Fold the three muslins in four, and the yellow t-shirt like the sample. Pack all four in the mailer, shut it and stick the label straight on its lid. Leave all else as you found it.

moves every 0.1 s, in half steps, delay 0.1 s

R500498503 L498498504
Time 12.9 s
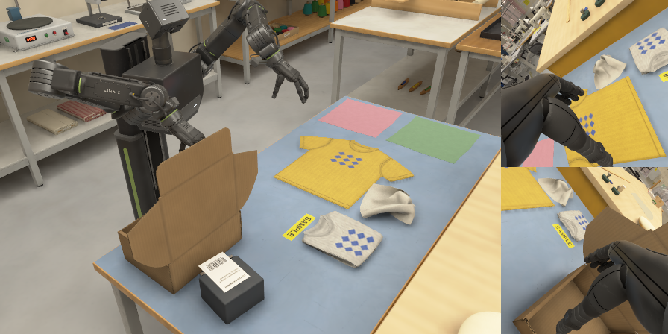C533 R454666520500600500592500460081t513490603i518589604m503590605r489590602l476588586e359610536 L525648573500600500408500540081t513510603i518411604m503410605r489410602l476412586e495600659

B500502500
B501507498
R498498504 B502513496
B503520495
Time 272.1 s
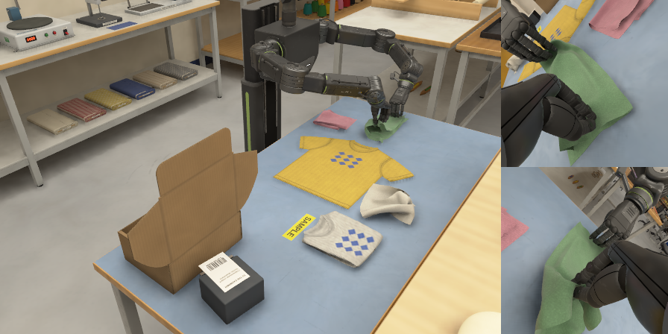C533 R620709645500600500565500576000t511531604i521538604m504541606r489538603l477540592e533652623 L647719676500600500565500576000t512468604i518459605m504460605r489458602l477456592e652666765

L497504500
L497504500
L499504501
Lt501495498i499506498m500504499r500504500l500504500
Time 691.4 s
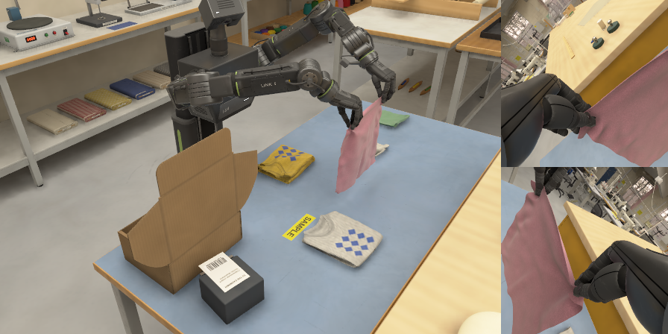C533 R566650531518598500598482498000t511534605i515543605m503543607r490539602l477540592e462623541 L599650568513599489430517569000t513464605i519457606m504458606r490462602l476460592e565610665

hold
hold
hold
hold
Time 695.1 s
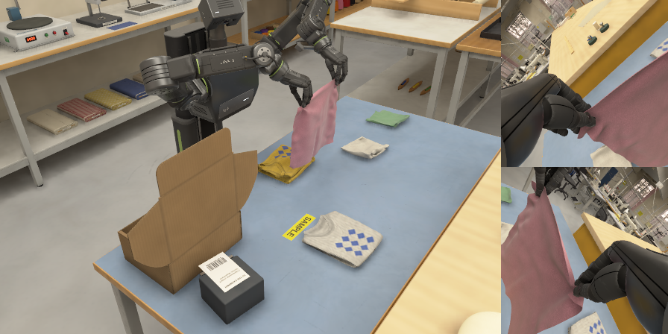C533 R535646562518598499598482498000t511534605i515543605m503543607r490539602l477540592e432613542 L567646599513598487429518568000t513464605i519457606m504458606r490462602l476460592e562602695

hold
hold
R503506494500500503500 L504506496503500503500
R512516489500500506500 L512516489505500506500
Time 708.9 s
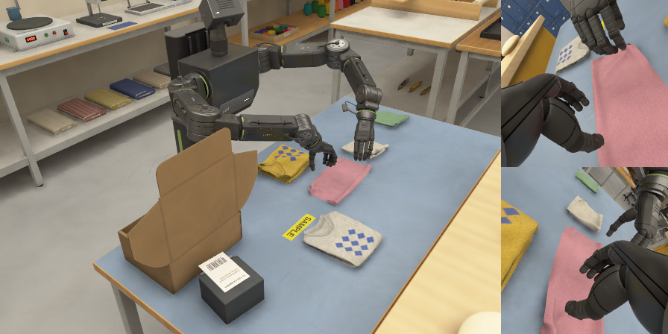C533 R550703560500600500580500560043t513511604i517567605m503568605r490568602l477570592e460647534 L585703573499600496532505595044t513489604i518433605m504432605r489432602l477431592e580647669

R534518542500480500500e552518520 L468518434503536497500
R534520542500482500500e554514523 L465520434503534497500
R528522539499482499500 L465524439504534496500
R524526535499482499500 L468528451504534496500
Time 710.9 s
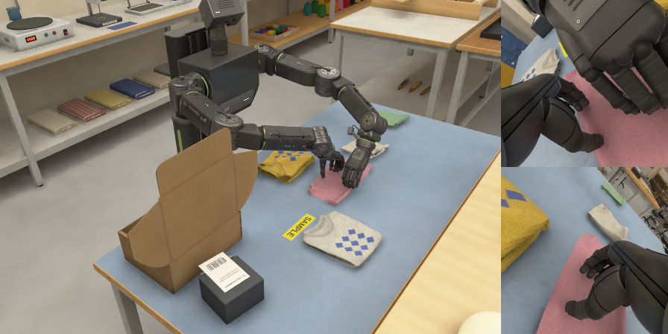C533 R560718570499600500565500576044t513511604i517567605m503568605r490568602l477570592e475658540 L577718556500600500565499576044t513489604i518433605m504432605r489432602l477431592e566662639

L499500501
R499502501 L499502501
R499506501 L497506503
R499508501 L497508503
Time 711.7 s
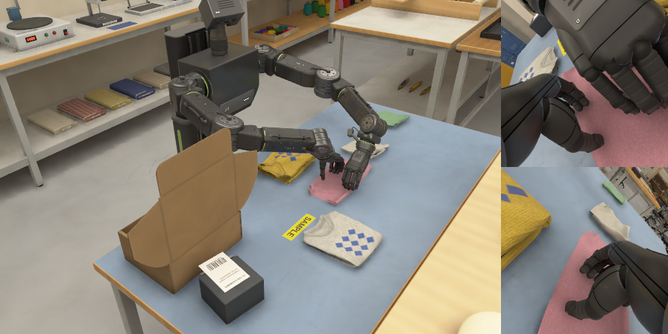C533 R560720570499600500565500576043t513511604i517567605m503568605r490568602l477570592e475659540 L577720556500600500565499576044t513489604i518433605m504432605r489432602l477431592e566663639

Ri501501500 L498510504
L500510503
R499508501
Ri501502500
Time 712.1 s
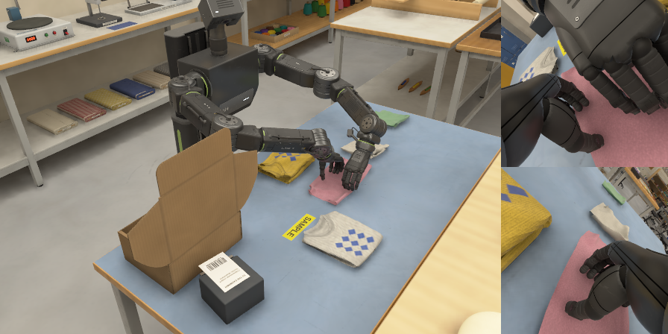C533 R559720570500600500565500576044t512511604i517567605m503567605r490568602l477570592e475659540 L577720556500600500565500576044t512489604i517433605m504433605r489432602l477431592e566664639

Rm501500500 Li500499501
Rm501500501
Rt500500501
Rm500501501 Lm499499501
Rt500503500i500498500m500498500r500497500l500496500 Lt500497500i500503500m500502501r500503500l500503500
R497508500500500500500t500505500i500495500m500495500r500495500l500494500 Lt500495500i500505500m500505500r500505500l500505500
Rr500495500l500494500 L500510503500500500500t500495500i500505500r500505500l500505500
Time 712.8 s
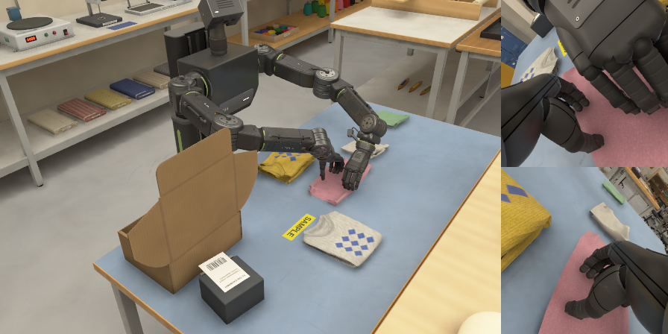C533 R560720570500600500565500576044t512511605i518567605m503567605r490567602l477569592e475659541 L577720556500600500565500576043t513489604i517433606m503433605r489433602l477431592e565664638

Ri500495500m500495500r500495500l500495500 Lt500495500i500506500m500505500r500505500l500505500
Rt500505500i500496500m500495500r500495500l500495500 L501508504t500495500i500506500m500505500r500505500l500505500
Ri500496500m500495500r500495500l500495500 Li500506500m500505500r500505500l500505500
Ri500496500m500495500r500495500l500495500 Lt500495500i500506500m500505500r500505500l500505500
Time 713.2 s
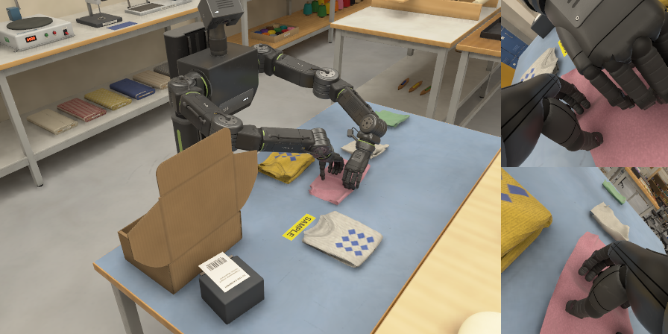C533 R559720570500600500565500576037t512512605i518562605m503561605r490561602l477561592e475659540 L577720556500600499565501576035t513486605i517438606m503439605r489440602l477438592e565664639

Rt501506499i500496500m500495500r500495500l500495500 L500510503t500495500i500507500m500505500r500505500l500505500
Ri500496500m500495500r500495500l500495500 Lt500495500i500507500m500505500r500505500l500505500
Rt501506500i500496500m500495500r500495500l500495500 Lt500495500i500507499m500505500r500505500l500505500
Rt500505500i500496500m500495500r500495500l500495500 L501508504t500494500i500508499m500505500r500505500l500505500
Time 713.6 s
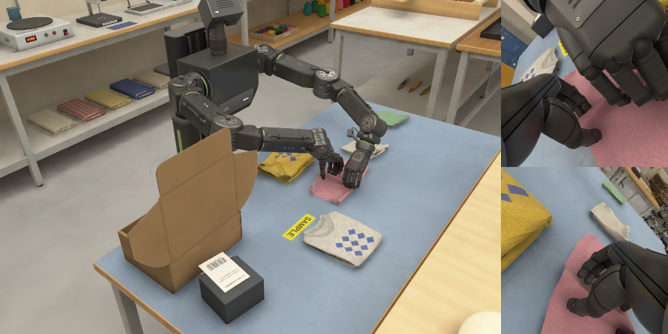C533 R559720570500600500565500576028t512516604i518557605m503556605r490554602l477555592e475659540 L576720555500600499565501576025t513481605i517443606m503445605r489446602l477445592e565664638

Rt500505500i500496500m500495500r500495500l500495500 Lt500494500i500507500m500505500r500506500l500505500
R499510501t500506500i500496500m500495500r500495500l500495500 L500510503t500494500i500505500m500505500r500506500l500505500
Rt500506500i500496500m500495500r500495500l500495500 Lt500493500i500506500m500505500r500506500l500505500
R499508501t500506500i500496500m500495500r500495500l500495500 L500508503t500493500i500507500m500505500r500506500l500505500
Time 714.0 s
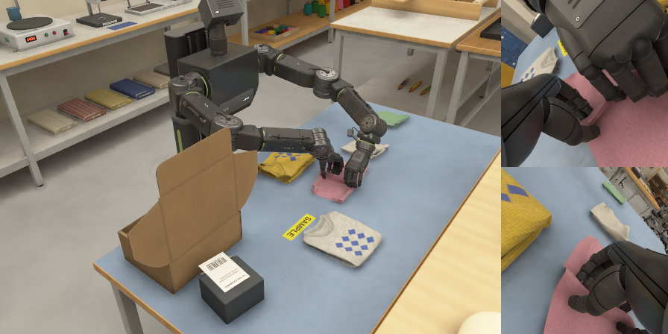C533 R559720570500600500565500576019t512519604i518552605m503550605r490548602l477548592e475659540 L577720556500600499565501576013t513477605i517451606m503451605r489453603l476451592e566664639

Rt501507500i500496500m500495500r500494500l500495500 Lt500492499i500507499m500505500r500506500l501506500
Rt501507500i500496501m500495500r500494500l500495500 L500510503t500497499i500508498m500506500r500506499l501506500
Rt501503500i500496501m500495500r500495500 Li500507498m500506499
R499510501503500500500i500495500m500495500 Lt500494499i500502499m500502499
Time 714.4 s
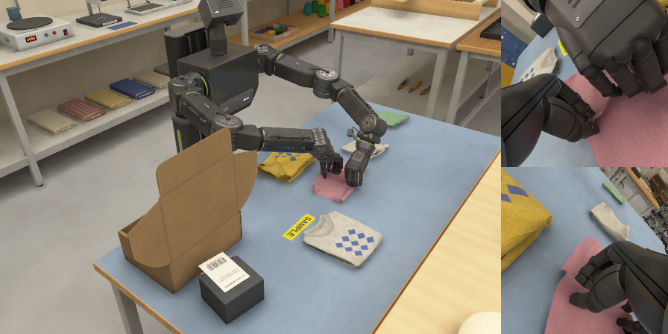C533 R559720570500600500565500576010t512523605i518547605m503544605r490541603l476542592e475659540 L577720556500600499565500576005t513474605i518456606m503456606r489460602l477458592e566664639

R499510501i500493498m500495499l501499500 L501508504t500486496i500505498m500502498
Rt501508498i500496498m500499499 Lt501478493i499508496m500504497
Rt502516496i499494498m500498498 L500508503t501476491i499510495m501505497
R499508501t502522493i499492497m501496498
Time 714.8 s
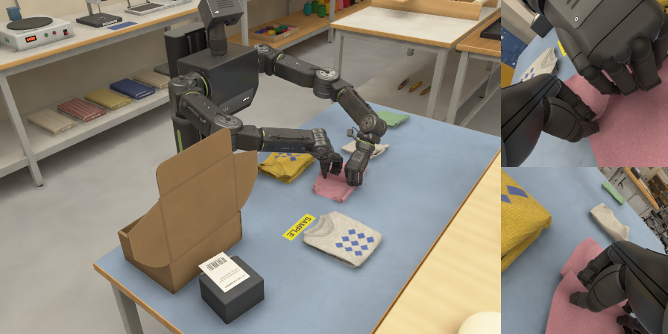C533 R559720570500600500565500576005t512523605i518541605m503540605r490539603l477540592e475659540 L577720556500600499565500576001t514473605i518459605m503458605r489462602l477460592e566664639

Rt503523492i499491496m501495497
Ri499491496 Lt500478492m500505498
Ri498491496 Lt500479492
Lm500506498
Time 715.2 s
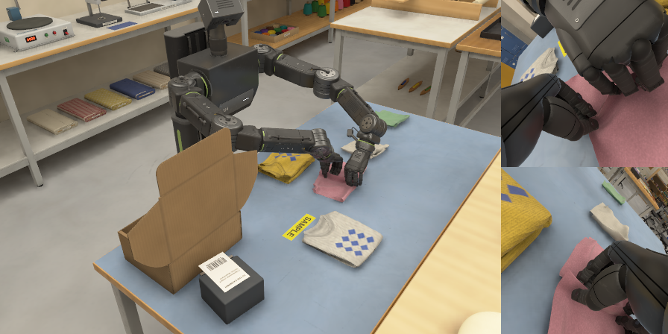C533 R559720570500600501565499576000t512528604i519541605m504541605r490539603l477540592e475659540 L576720556500600499565501576000t515469604i520458606m504458605r489462602l477460592e566664639

Lt500479492i496512495
R500504500 L500506503
R500498500 L500500503i498513494m500506497
R500490500 L500492503
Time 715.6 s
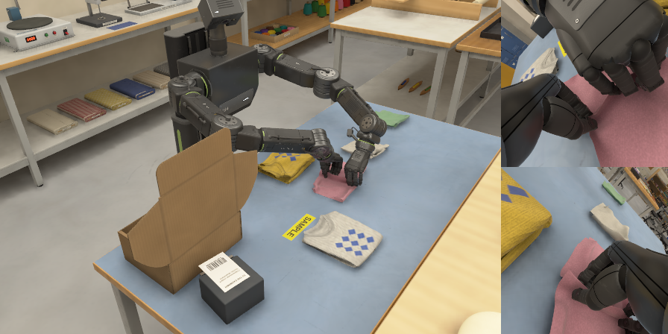C533 R559720570500600501565499576000t512528604i517541605m504541605r490539603l477540592e475659540 L576720556500600499565501576000t514468605i514456606m504458605r489462602l477460592e566664639

R497480500m500494498 L499482501
R496470501 L496470501500502500500
R494464500i500489495 L494462500
R496462498t503521492 L494462500
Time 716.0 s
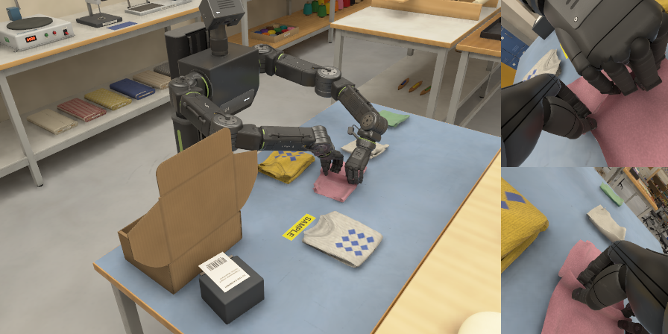C533 R559716570500600501565499576000t512528604i517541605m503540605r490539603l477540592e474658540 L577716555500600500565500576000t514468604i514455606m503458605r489462602l477460592e566662639

R496464498499500501500 L494462500
R499464499t503522492m501492496 L497464500501500499500
R497466500 L496464501
R497470500 L496470501
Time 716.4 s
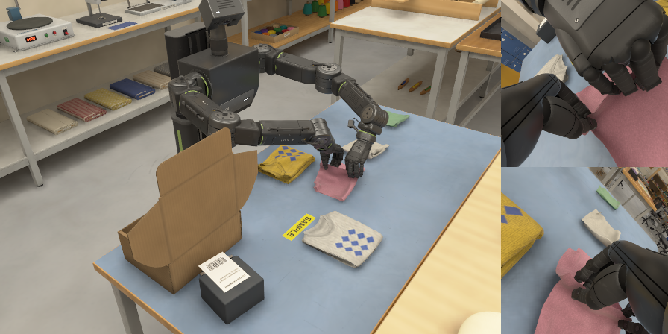C533 R559710569500600500565500576000t512529604i521540605m504541606r490539603l477540592e473655539 L576710555500600500566500575000t514468604i514455606m503458605r489462602l477460592e567659639

R497476500m500492496 L496476501
R497484500 L497484500
hold
R499496501t503523491i495489495m502492496 L497496503
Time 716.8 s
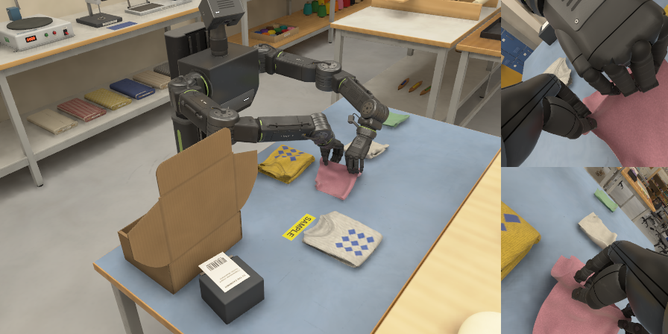C533 R559706569499600500565500576000t512529604i521540605m502541606r490539603l477540592e473653539 L576706554500600500566499575000t514468604i514455606m503458605r489462602l477460592e567657639

hold
Rt503520492
hold
hold
R497494503 L497492503499500501500
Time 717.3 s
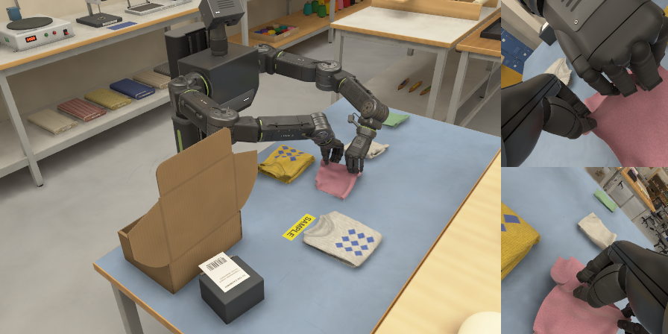C533 R559706569499600500565500576000t511532604i519540605m504541607r490538603l477540592e473653539 L576706554500600500566500575000t514468604i514455606m503458605r489462602l477460592e567656639

R496484501497502503500e503482503 L497484503497500503500
R494472500494502503500 L496472501496500504500
R494464500493500504500 L494464500493500504500
R494456497491500505500 L493456496490500507500e503484500
